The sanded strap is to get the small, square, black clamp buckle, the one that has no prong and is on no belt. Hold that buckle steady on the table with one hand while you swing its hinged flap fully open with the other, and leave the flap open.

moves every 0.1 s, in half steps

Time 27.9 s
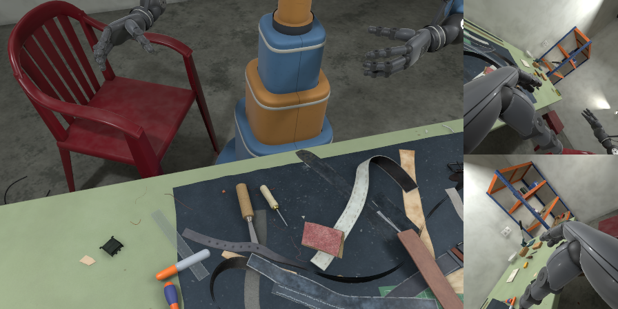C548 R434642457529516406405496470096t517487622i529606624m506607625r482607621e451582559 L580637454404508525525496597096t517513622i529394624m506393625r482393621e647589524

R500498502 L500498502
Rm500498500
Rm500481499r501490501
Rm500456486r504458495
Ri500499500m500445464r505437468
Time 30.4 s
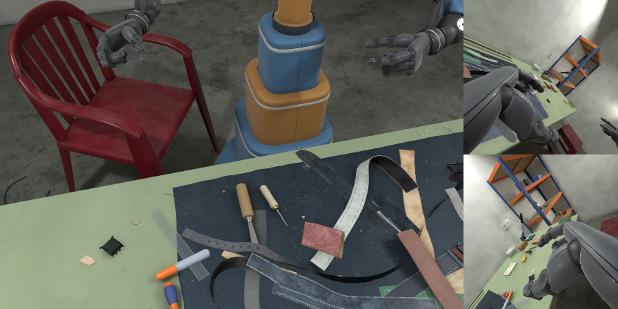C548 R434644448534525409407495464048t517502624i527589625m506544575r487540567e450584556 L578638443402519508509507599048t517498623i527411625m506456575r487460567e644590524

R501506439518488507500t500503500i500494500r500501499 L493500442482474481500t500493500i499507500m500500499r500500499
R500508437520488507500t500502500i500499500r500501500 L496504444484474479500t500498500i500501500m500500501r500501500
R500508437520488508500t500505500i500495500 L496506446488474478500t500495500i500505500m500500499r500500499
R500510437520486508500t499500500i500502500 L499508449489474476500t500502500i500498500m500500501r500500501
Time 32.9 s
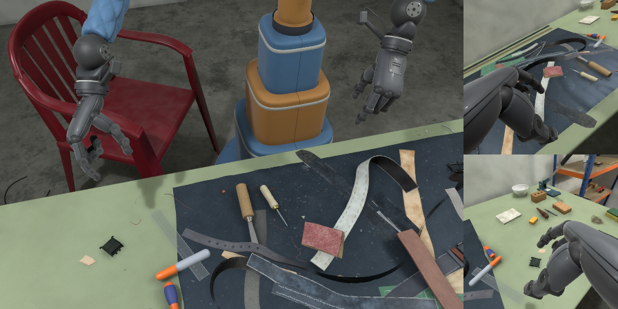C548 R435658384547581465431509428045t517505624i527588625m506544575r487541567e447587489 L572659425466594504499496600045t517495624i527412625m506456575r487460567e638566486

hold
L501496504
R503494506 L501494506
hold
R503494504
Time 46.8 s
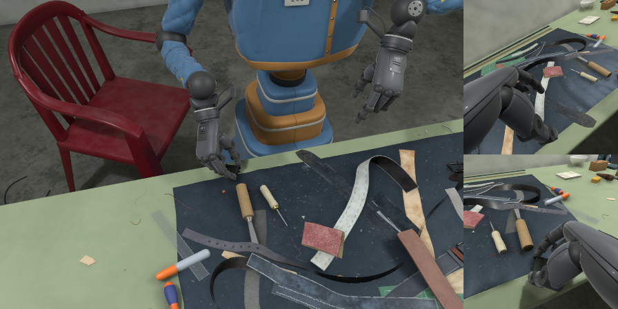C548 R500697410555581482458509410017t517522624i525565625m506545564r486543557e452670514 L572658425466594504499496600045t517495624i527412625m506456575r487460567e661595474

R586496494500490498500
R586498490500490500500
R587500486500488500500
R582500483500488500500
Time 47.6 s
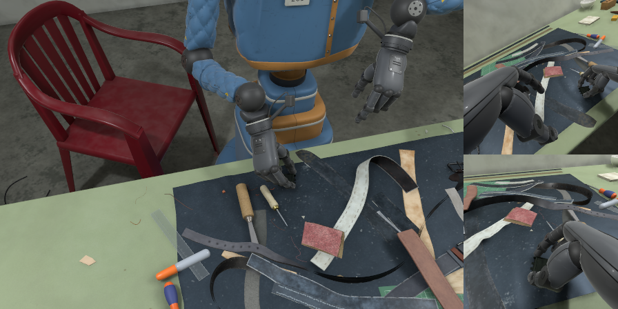C548 R534698403558581491472509404017t517521624i525565625m506545564r486543557e472676498 L572658425466594504499495600045t517495624i527412625m506456575r487460567e661595474

R536500487500496498500
R525502491e510498480
R515502495500498500500m500500501r500500501e499496482
R507502497e497498486
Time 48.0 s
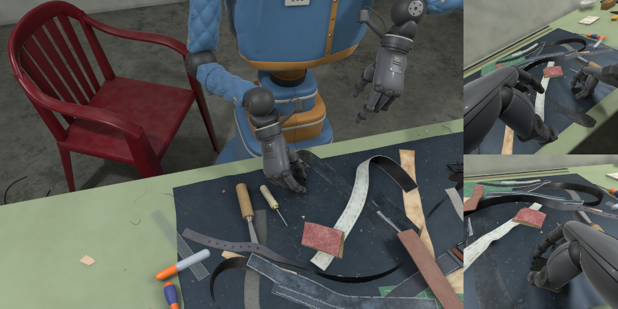C548 R539699401558581492474510404017t517521624i525565625m506545564r486543557e475676493 L572658425466594504499496600045t517495624i527412625m506456575r487460567e661595474

R502504500e499500494
R500504502e500500498
Rt502512498i499490497m500500499r500500499
Rt502514498i499489497
Rt502515497i499487496
Rt502517497i499486496
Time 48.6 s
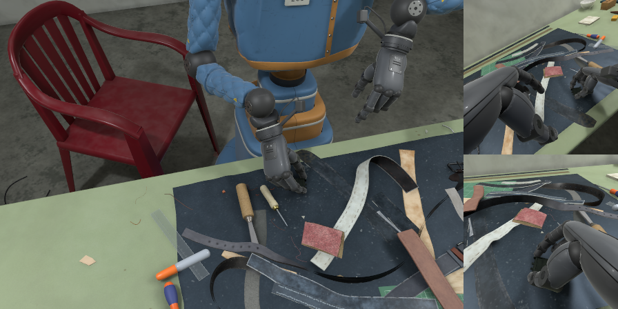C548 R539699401558581492474509404017t518521624i525564625m506545564r486543557e475676493 L572658425466594504499496600045t517495624i527412625m506456575r487460567e661595474

R501502504t501508499i499493498
R501500504t500499500i500500501
R500498502i500501500
Rt500498500i500502500
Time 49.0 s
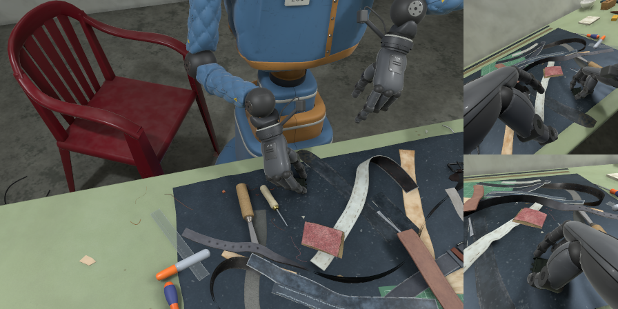C548 R539699401558581492474509404020t517519624i525565625m506545564r486543557e475676493 L572658425466594504499495600045t517495624i527412625m506456575r487460567e661595474

R498496502t500499500i500503500 L495496497
R498490502t500498500i500504500 L486498488
R496482503t500493500i501511500m500499504r500499504 L473502477
R494474503500498500500t500489500i501515500m500499507r500499505 L460508461
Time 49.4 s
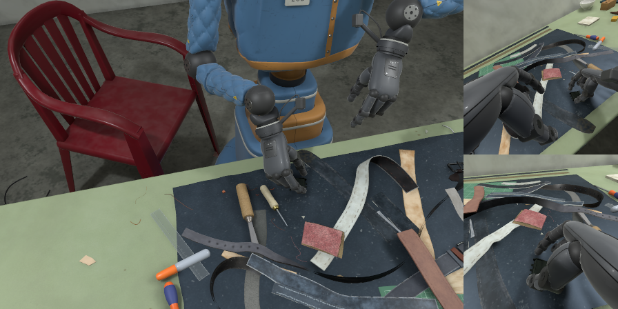C548 R539697401558581493474510404027t517515624i526573625m506544566r487542559e475676492 L568659421466594504499495600045t517495624i527412625m506456575r487460567e657596471

R493472503500492502500t500485500i502518500m500498507r500499505 L452518450
R488474502502486502500t500491500m500500506r500499505 L445532443e431522460
R485474505504480501500t500496499m500500504r500499505 L445548445498500500500e430530464
R481476508505476503500m500501503 L452562450
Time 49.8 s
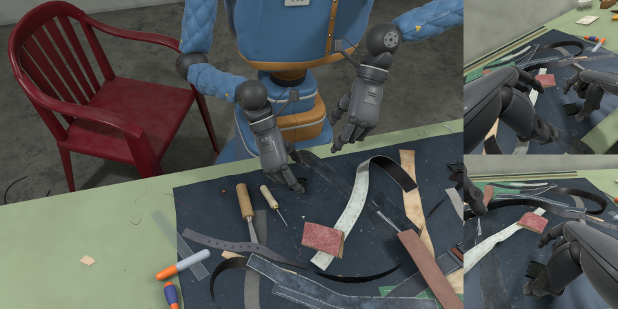C548 R536692402557582501486511402045t517504624i527588625m506543573r487541565e469674488 L556668408466594504500495600045t517495624i527412625m506456575r487460567e644601463

R476476511507472503500 L462570458
R468478516509470502500r500500501 L470572469
R459482522507468503500m500500501 L478568478498500498500
R457486529507466503500 L485558485e465536496
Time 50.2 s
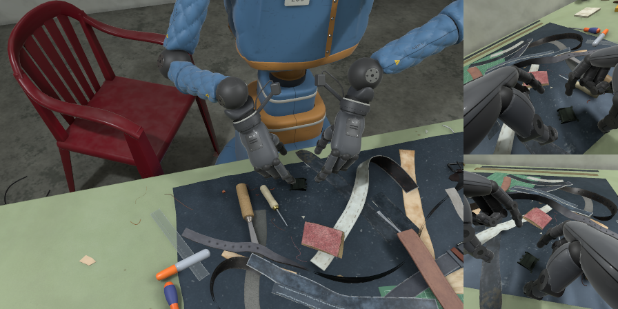C548 R528688406553583519509517402045t517504623i527588625m506544575r487540566e458668483 L549684401467594504500496600045t517495624i527412625m506456575r487460567e632612460

R454492535507468503500 L490542492498500500500e475524499
R454496539507470503500 L495528495
R458500538507474503500 L500516498
R464504535507480503500
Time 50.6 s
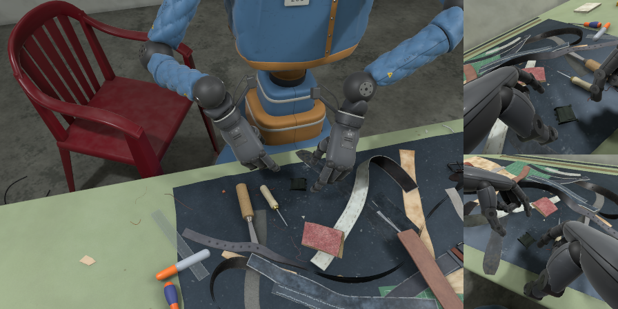C548 R518688415545583534529522407045t517504623i527588625m506544575r487541566e446663484 L548690400466594504500496600045t517495624i527412625m506456575r487460567e628616460

R473504529504484501500
R482502522502488502500
R490500514
R497498507500498500500
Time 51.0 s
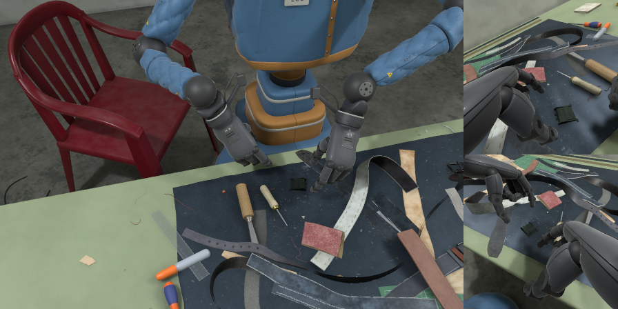C548 R514689419542582538536523410045t517504623i527588625m506544575r487541566e442660486 L548690400466594504500496600045t517495624i527412625m506456575r487460567e628616460

hold
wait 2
Rt500501500
Rt516509502i501509498m500500505r500500501
Rt542530496i502522495m500511531r500499516
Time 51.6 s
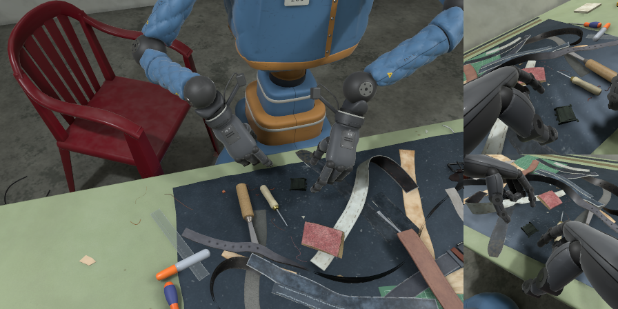C548 R514689419542582538536523410043t526509625i528593624m506543579r487540567e442660486 L548690400466594503500496600045t517495624i527412625m506456575r487460567e628616460

Rt555555480i504539485m500554549r499526547
Rt539572461i505545474m500597528r494577546
Rt498573454i503530479m500596494r492597516
Rt483548468i502514487r493574488
